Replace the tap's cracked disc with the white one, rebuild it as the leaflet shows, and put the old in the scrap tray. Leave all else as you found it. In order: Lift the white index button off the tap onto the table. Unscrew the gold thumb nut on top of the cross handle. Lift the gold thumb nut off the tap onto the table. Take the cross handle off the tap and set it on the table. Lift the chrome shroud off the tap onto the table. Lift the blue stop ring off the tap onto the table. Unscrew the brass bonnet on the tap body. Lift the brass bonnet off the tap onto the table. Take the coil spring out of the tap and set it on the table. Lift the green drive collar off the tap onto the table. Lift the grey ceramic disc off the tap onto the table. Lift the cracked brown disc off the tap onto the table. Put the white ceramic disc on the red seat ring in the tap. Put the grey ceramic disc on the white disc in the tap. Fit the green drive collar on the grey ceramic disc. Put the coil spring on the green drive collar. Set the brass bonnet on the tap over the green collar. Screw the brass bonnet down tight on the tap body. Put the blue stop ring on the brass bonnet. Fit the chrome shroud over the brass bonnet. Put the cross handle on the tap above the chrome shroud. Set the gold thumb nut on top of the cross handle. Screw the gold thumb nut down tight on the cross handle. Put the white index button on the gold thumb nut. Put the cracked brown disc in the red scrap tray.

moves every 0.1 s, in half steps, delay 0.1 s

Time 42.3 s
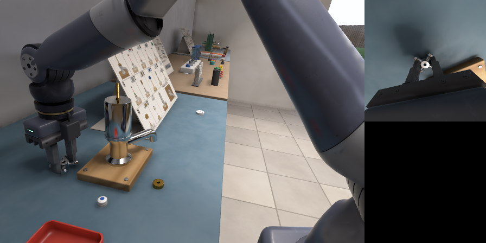C525 R442581354500600500541500591031e507478327

hold
R503510500500500500513
hold
hold
hold
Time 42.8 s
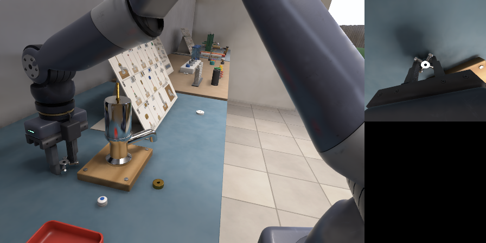C525 R441581353499600500541501591043e507478327

R505494507
R503470505
R502436501500500500529
R503410500
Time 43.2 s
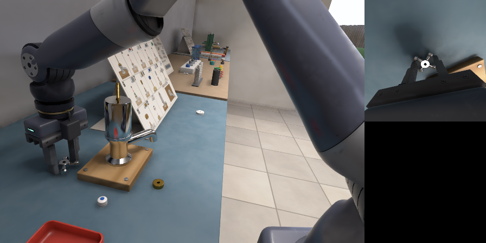C525 R442579354500600500541500591044e508477327

R504402501500502500500
R506398502500506500500
R512398501500506500500
R516400502500506500500
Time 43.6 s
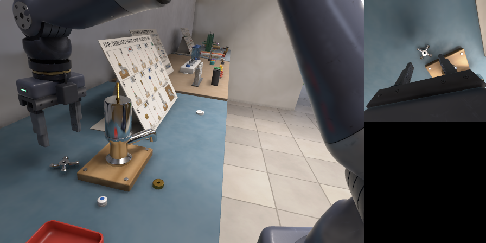C525 R442559355500600500543500590072e514470324

R522404505500506500500
R531404506500506500500
R545410507498506499500
R557420512498506499500
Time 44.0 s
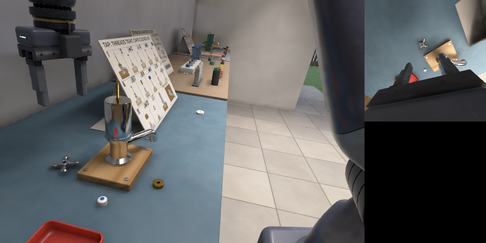C525 R447537355499600500547500588073e523463322

R573438514500506500500
R584466516501506498500
R582496516501506498500
R563526511
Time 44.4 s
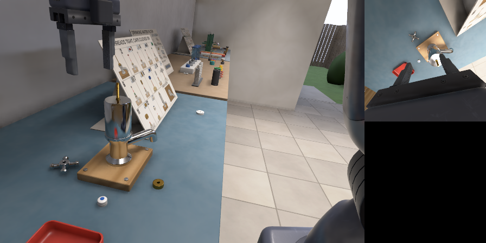C525 R464525359500600500551500586073e538454319

R538552507
R516570502
R504574501
R501562498
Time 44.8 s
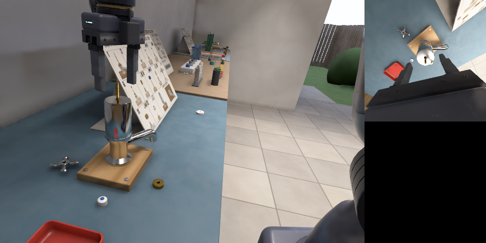C525 R471535360500600500552500585073e540453319

R501544498
R500528500
R500514500
hold
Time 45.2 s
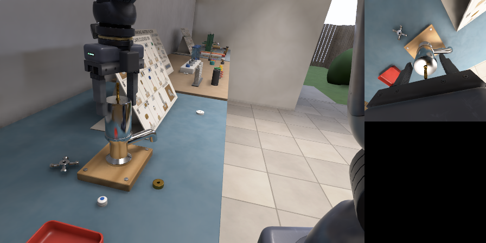C525 R471545360500600500552500585073e537455320

R503500500
R503500500500500500460
R500498500500500500460
R500498500500500500460
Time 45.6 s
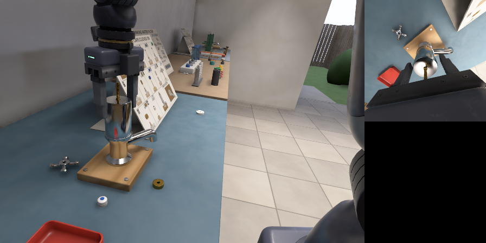C525 R471546360500600500552500585066e537455320

R501500498500500500460
R501500498500500500490
R501500498500500500490
R501500498500500500490
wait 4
R501492498
R501482498
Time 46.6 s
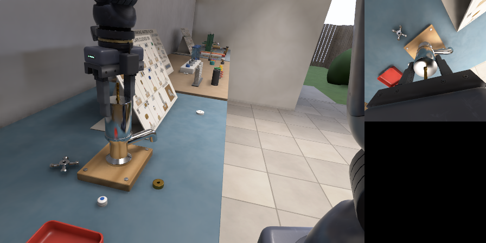C525 R471546360500600500552500585055e537455320

R501456498
R502438501
R502420501
R500408500
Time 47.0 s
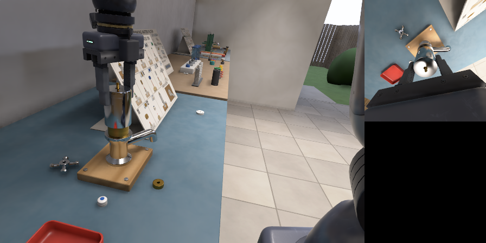C525 R471538360500600500552500585055e539454319

R500402500
R504406501
R522422505
R544446509
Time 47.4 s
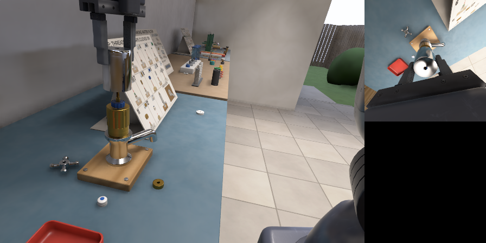C525 R471518360500600500552500586055e543452317

R573478514
R592512516
R587546515
R571570513
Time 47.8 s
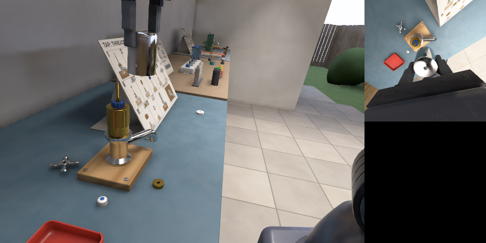C525 R488514364500600500552500586055e555448313

R552588508
R538596507
R529602505500500500500
R520602503
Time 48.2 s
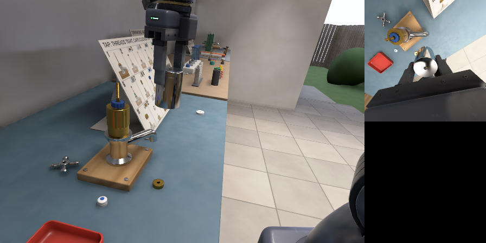C525 R498534366500600500552500585055e556448314

R514604501
R508604499
R506598499
R503588500
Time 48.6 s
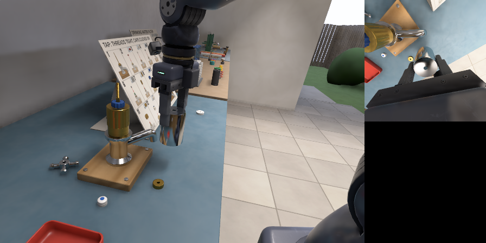C525 R501557366500600500552500585055e549451320

R501560498
R501532498
R501512498
hold
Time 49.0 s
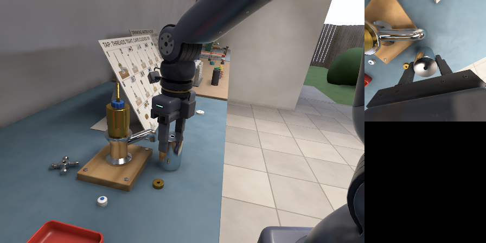C525 R501568366500600500552500585055e546453324

hold
R500500500
R500502500
hold
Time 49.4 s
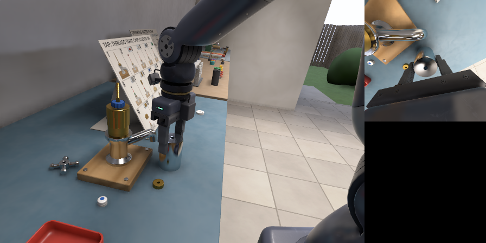C525 R501569366500600500552500585055e545453324

hold
hold
R500502500
hold
hold
R502502501500500500513
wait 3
R501502498
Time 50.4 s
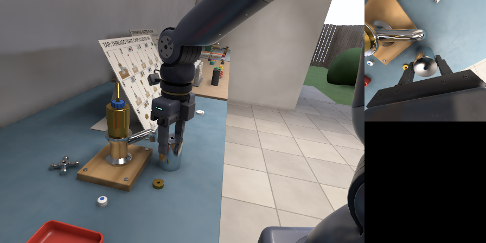C525 R501569366500600500552500585060e545453325

hold
R500488500
R500462500
R500434500
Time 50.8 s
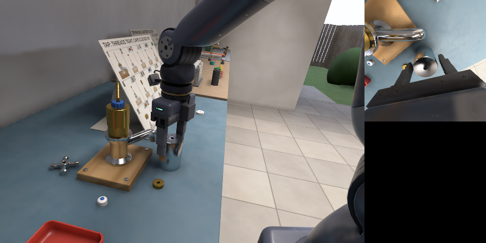C525 R501568366500600500552500585068e547452323

R497414500
R493404499
R488402499
R480404497
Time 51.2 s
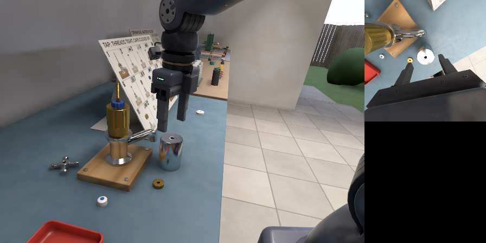C525 R500551366500600500552500585068e553449317

R468408495
R453418491498500499476
R436428488
R422452487500500500500
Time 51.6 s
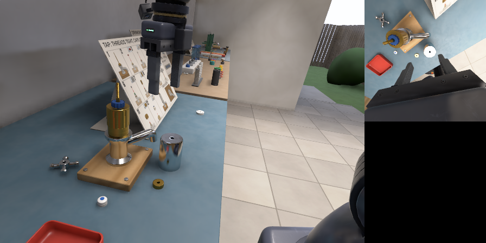C525 R492529364500600500552500586059e553449314

R410474482
R418504484
R437532489
R464558494
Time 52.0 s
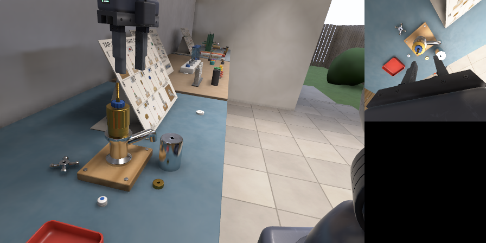C525 R476525361501600500552499586044e545451317

R487578497
R501572498
R503550500
R503524500
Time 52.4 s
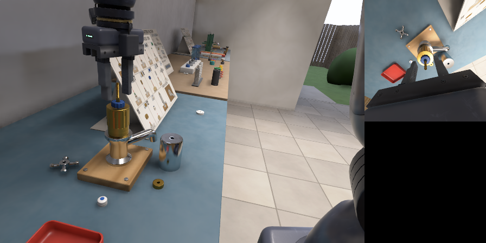C525 R471540360501600500552500586044e538454320

R503508500
hold
hold
R500500500500500500460
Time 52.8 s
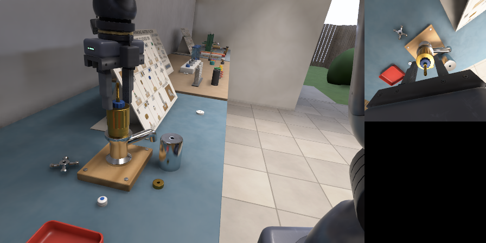C525 R471543360500600500552500586044e538455320

R500500500500500500460
R500498500500500500460
R503498500500500500467
hold
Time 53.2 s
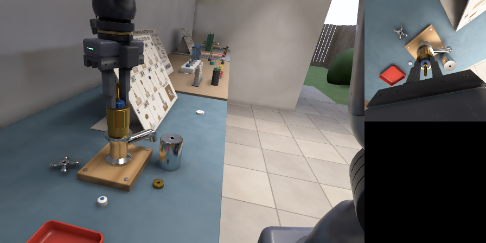C525 R471543360501600500552500586026e538455320

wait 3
R500500500
R500496500
R500482500
R500464500
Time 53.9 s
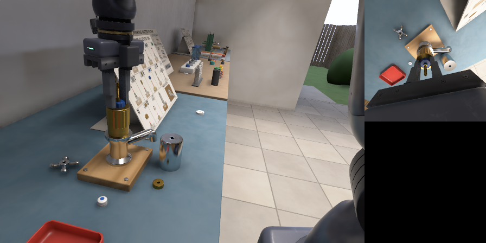C525 R471542360501600500552500586026e538455320

R500438500
R502420497
R513424480
R523446457
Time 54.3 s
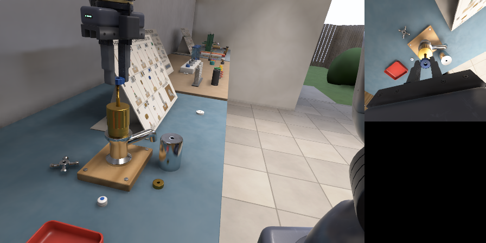C525 R472526359500600500552500585026e543452317

R536478432
R546510416
R545542421
R539568431
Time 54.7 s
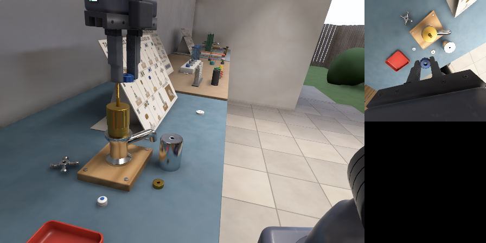C525 R480526345500600501552499586026e551449310

R529588447
R521598460
R515602474
R513606480
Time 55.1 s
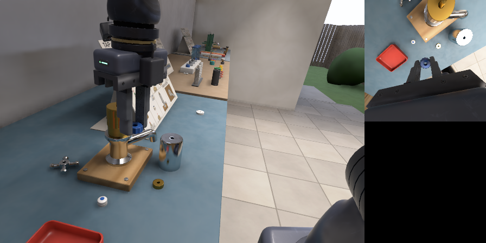C525 R485546334501600500552499585026e554448307

R508608486
R506606489
R504602495
R503588500500500503500
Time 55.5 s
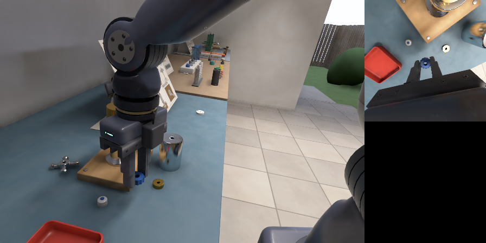C525 R487572331501600500552500585026e540452312

R503564500
R503534500
R501514498
hold
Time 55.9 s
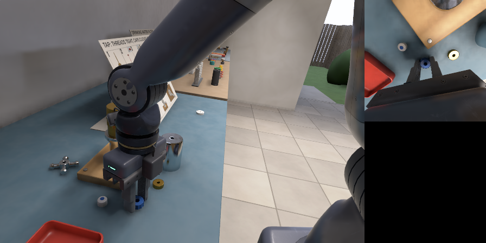C525 R487582331500600500552500585026e533455314

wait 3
R502500501
R502502501
R500502500
hold
hold
R500502500500500500513
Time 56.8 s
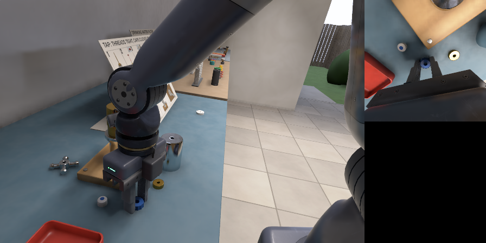C525 R487582331500600500552500585026e533455314

hold
hold
hold
R500488500
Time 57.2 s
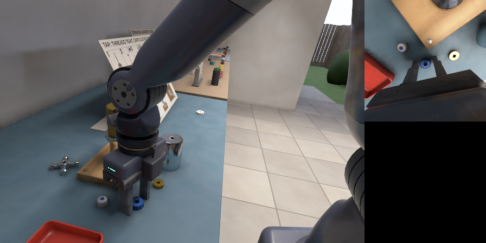C525 R487582331500600500552500585039e533456314

R500462500
R499434502500500500525
R500412503
R498402506
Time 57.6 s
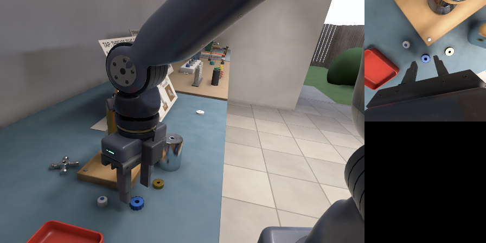C525 R487572332500600500552500586049e539453312

R495398509
R493400512
R491400518
R487402526
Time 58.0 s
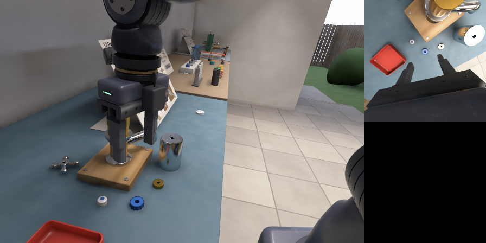C525 R486550334500600500552500585064e552448308

R482406532
R475414544
R470424558
R463448570
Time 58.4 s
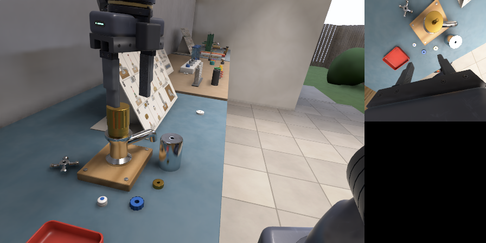C525 R481528343500600500552500586064e553448308

R456472582
R458502579
R470532561
R483558535
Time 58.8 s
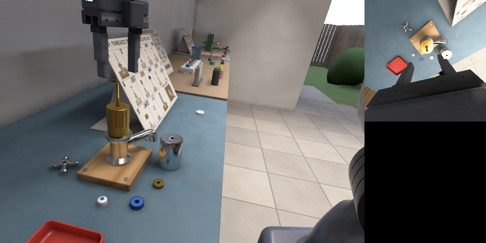C525 R473526357500600500552500586064e545451315

R494578513
R500582503
R501574498
R501558498
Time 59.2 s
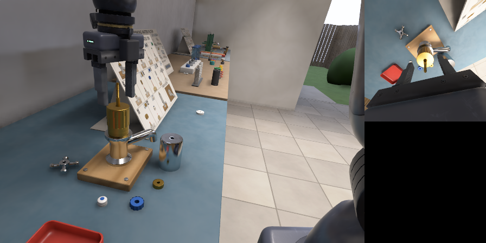C525 R471542361500600500552500586064e539454320

R501534498
R503516500
R503506500
hold
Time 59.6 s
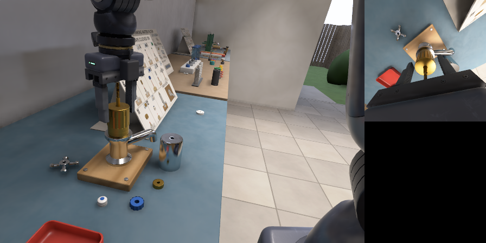C525 R471549360500600500552500586064e536456321

hold
R500500500500500500460
R500500500500500500460
R501498498500500500460
R501498498500500500460
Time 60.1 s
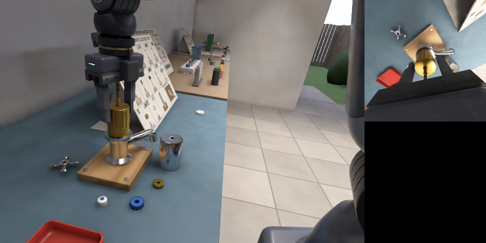C525 R471549361500600500552500586053e536456321

R503498500500500500490
R503498500500500500490
R503498500500500500490
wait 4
R503498500500454500500
R503498500500408500500
